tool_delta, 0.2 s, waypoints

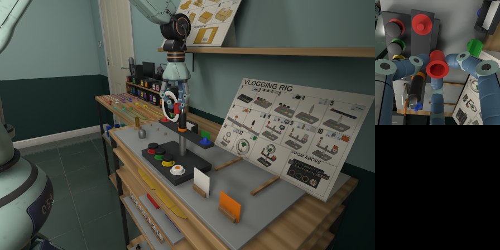R -35 188 698, 1 100 0, 97 -1 26, 22, tips 0 -20 145, 17 10 145, -16 9 146. Base. Camera 1195, 0 35 94, 100 -1 0

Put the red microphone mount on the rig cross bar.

R518473502501500487485t500527484i467479473m536480470 B500500500
